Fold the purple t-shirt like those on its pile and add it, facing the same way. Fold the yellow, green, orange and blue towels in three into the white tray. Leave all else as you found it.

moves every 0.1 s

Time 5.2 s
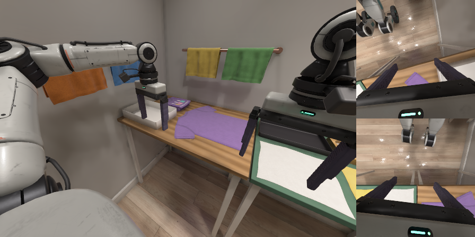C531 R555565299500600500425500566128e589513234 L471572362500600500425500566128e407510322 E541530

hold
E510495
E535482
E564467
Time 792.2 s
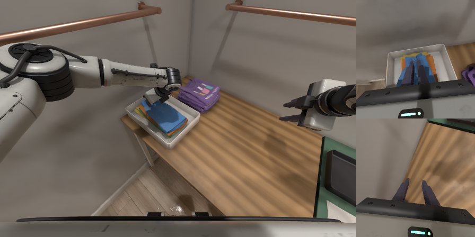C551 R602588330524579556470561427044e634534234 L459609369451576542567502574011e432531304 E500550

L500504501500500500510
L500503500
L500502500
hold
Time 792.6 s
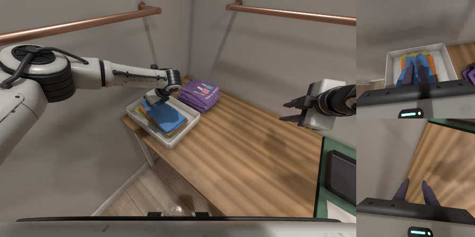C551 R602588330524579556470561427044e634534234 L459610369451576542567502574011e432532304 E500550

hold
L500501500500500500497
hold
hold
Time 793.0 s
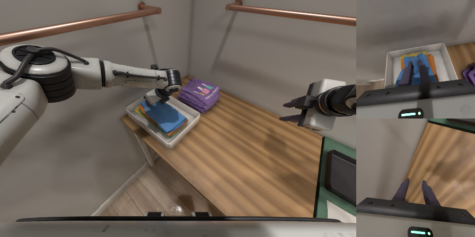C551 R602588330524579556470561427044e634534234 L459610369451576542567502574019e432532304 E500550

hold
hold
L500501501500500500511
hold
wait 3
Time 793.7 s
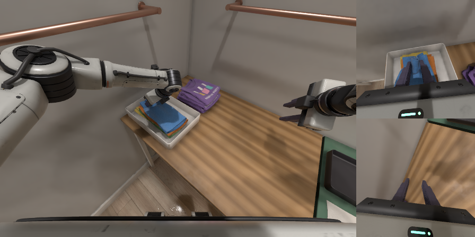C551 R602588330524579556470561427044e634534234 L459610369451576542567502574030e432532304 E500550

hold
L500501500500500499509
hold
L499500501500500500509
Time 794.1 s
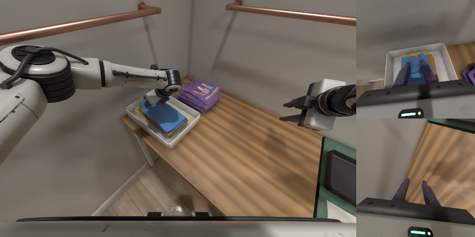C551 R602588330524579556470561427044e634534234 L459611369451576542567501574046e432532304 E500550

hold
L500501500500500500510
hold
L500501501500500500509
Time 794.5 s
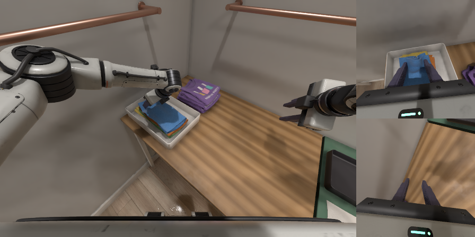C551 R602588330524579556470561427044e634534234 L459611369451576542567501574056e432532304 E500550

hold
L500499500
L502494498
L504488496
